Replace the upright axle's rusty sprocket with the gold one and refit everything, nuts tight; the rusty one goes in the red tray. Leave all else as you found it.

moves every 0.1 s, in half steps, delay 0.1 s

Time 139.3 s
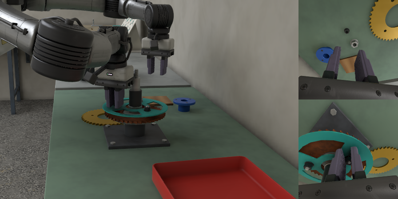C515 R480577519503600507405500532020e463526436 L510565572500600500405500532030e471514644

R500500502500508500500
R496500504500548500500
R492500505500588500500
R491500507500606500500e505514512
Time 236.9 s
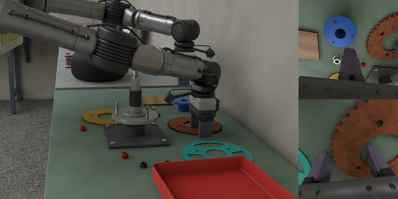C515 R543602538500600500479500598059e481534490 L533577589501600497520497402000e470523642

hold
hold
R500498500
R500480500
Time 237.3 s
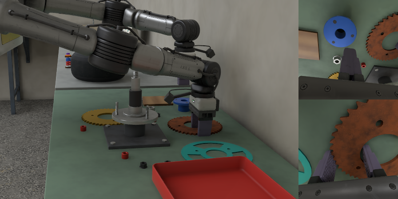C515 R543602538500600500479500598053e481534490 L533577589501600497520497402000e470523642

R500460496500502500500
R500444482502510500500
R500444458504522500500
R495452430504534500500
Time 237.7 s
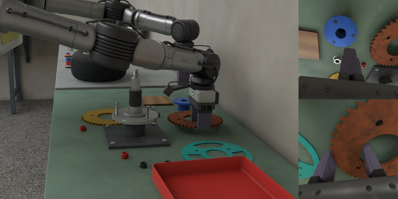C515 R542593534501600499488501599053e482529482 L533577589501600497520497402000e470523642

R490470407502544502500e486482407
R489478395504548502500e480484402 L500500500
R489480393504550500500e474488404
R489480391502552500500e468488409
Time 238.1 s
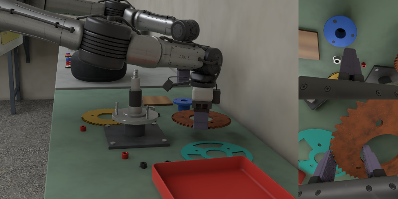C515 R540589512500600499524501597053e478526462 L533577589501600497520497402000e470523642

R489482391502554500500e465486413
R489480391504552500500e463488419
R489480391504552498500e458492422
R488480389502552498500e456492428
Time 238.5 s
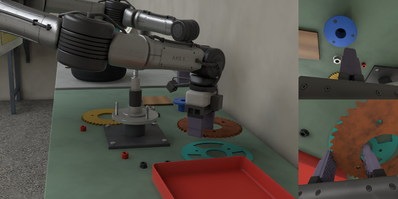C515 R536585487500600499561501579053e469524444 L533577589501600497520497402000e470523643

R489482391502550500500e455488434
R489480391502552498500e455484438
R491480390502552498500e456486444
R490480388502552498500e454488448
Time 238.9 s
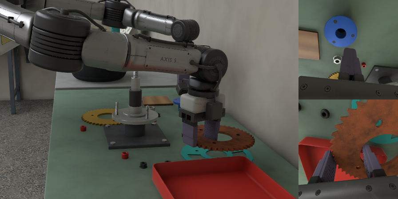C515 R533582463499600499587501549053e460521431 L532577589501600497520497402000e470523642

R489480391502552498500e459486454
R489480397500548496500
R493486408500542496500
R495506430502532498500
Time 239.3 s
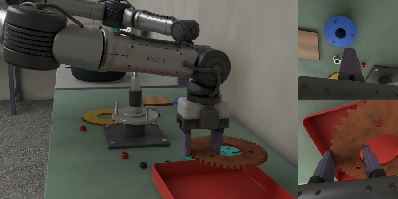C515 R530580441499600500599501514053e452519423 L532577589501600497520497402000e470523643

R497526450502522498500
R500532476500512496500
R501524494
R502510500
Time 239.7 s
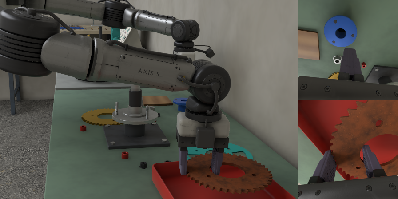C515 R529586434499600500600501502053e451522423 L532577589501600497520497402000e470523643

R504500500
R504496500
hold
hold
hold
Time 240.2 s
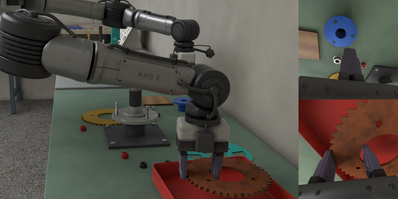C515 R529587434499600500600501503053e451523423 L533577589501600497520497402000e470523642

R502494498499500494500
R504494498
hold
hold
R504492500
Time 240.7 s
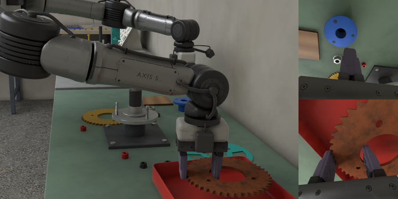C515 R529587434500600500600500503053e451523423 L533577589501600497520497402000e470523642

hold
R504496498
R502512498
R502528500
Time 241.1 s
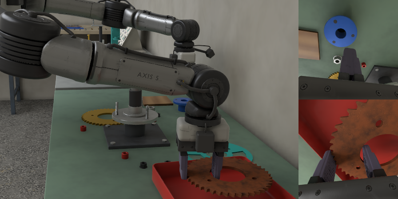C515 R530589434500600500600500503053e451523423 L533577589501600497520497402000e470523642

R502540500
R504544500
R502538498e509514509
R502526498e509508507
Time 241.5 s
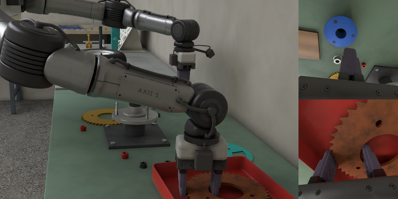C515 R529599434499600500600501503053e453527426 L532577589501600498520497402000e470523642

R504510498e506504501
R502506498500500500513e502504500
hold
hold
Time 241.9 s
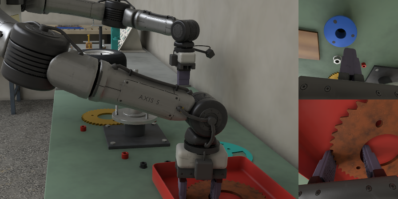C515 R530601434500600500600500503053e453528426 L533578589501600497520497402000e470523642

hold
hold
hold
hold
hold
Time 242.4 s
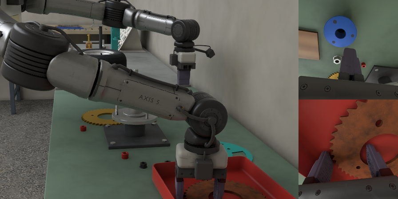C515 R530601434500600500600500503066e453528426 L533577589501600497520497402000e470523642

R500500500
hold
R498502500
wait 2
R498482500 L482502502500504500500
R498458500 L460504502500510500500
R500436500 L432508503500518500500
R497428506500498500460 L408512504500526500500e470502561
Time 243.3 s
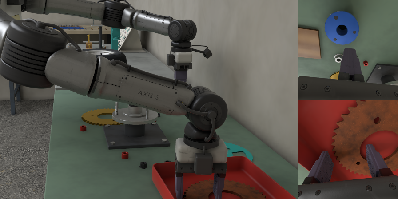C515 R529595434500600500600500503066e452525424 L527578589501600497515497401000e467524649

R479442528500490500460 L394512505500530500500e466500564
R457468553500482500460 L388512506500532502500e464506560
R437490573500474500500 L386514506500532502500e465506554
R429498588502470500460 L388514504500530502500
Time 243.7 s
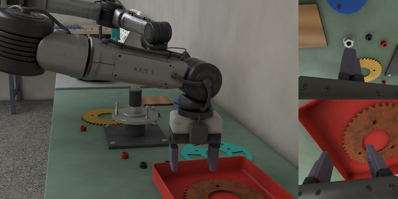C515 R523584442500600499599500512058e446520418 L504581590500600498492498400000e460525662

R425500594502468500460 L398512503500528502500
R425500594502468500460e485496490 L410514503498524502500
R423500594500468500464e493494495 L434528503498518500500
R424498596500468500500 L456544503500512500500
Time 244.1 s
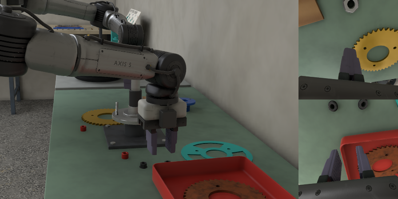C515 R507584462501600500593499536025e442520416 L482584591500600497472497404000e454527669

R426500596502468502500 L478542500
R426500596502466502500 L494530499500502500500
R426500596502466500500 L502516500
R426500598502468500500
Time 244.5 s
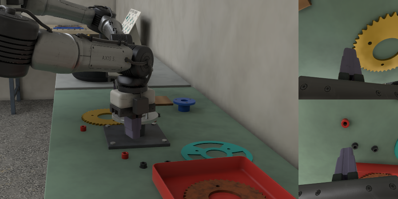C515 R490584483501600500581499558000e445522418 L478592591500600497469497405000e453531669

R430500600500468500500e546516539
R436500601500468500500e558514552
R445498606502468500500
R451498610502468502500 L500500500
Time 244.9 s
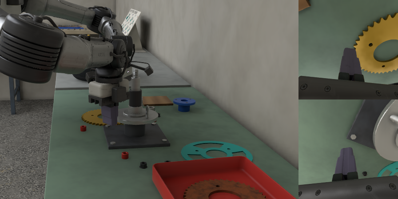C515 R475584506502600501565498576000e457526429 L478592591500600497469497405000e453531669

R457500613500468502500
R464500614500468500500e569524605
R471500610502470500500e559518606
R476502597502474500500e547514600
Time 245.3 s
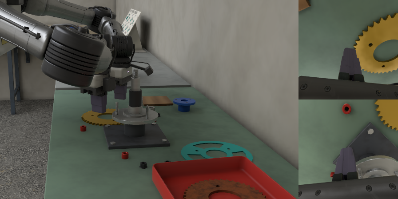C515 R467584531501600502544498590000e472532451 L478592592500600497469497405000e453531669

R482518574502480500500
R487536552500486500500
R493540525
R499530506
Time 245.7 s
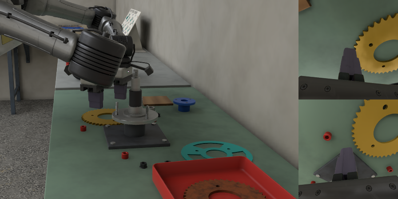C515 R463589546501600502531498595000e476537465 L478592592500600497469497405000e453531669

R500516500502500500500
R500508498
hold
R500500500
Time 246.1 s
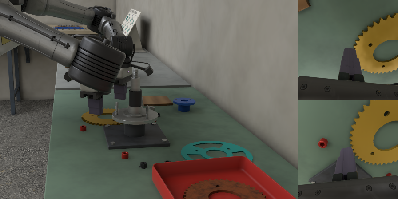C515 R463592546501600503531497595000e475538464 L478592591500600497469497405000e453531669

hold
hold
R499512494 L500512502
R497524488 L500524502500500502500
R495534490 L498534500
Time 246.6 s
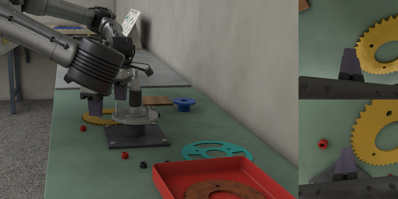C515 R463595545501600503531497595000e474540463 L478595592499600497469497405000e453533669

R496538496 L500538498
R498532498 L500532500
R500522500 L500522500
R502512500 L500512500
